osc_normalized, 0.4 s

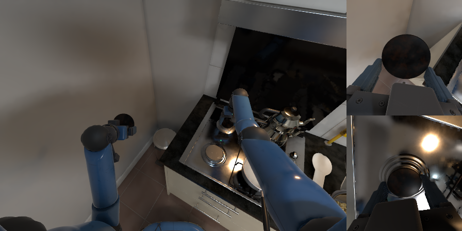R 686 -335 94, 0 0 -100, -10 -100 0, 74. L 487 219 301, 65 0 -76, 0 -100 0, 92. Base. Head 0 50. Camera 108 0 849, 64 0 -77, 0 -100 0

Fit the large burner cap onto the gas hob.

[-0.008, 0.003, 0.055, 0.000, 0.000, 0.000, -0.83, -0.001, -0.053, -0.011, 0.000, 0.008, -0.014, -0.76, 0.000, 0.000, 0.000, 0.000, 0.000]
